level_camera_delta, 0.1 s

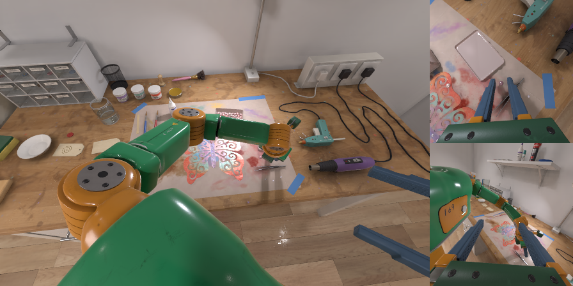R 206 223 59, -79 22 57, 57 -7 82, 80. L 200 516 299, 26 91 32, 78 0 -62, 26. Camera 546, 0 83 56, 100 0 0

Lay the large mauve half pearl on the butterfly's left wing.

R500500500500500500500 L500503501500500500497
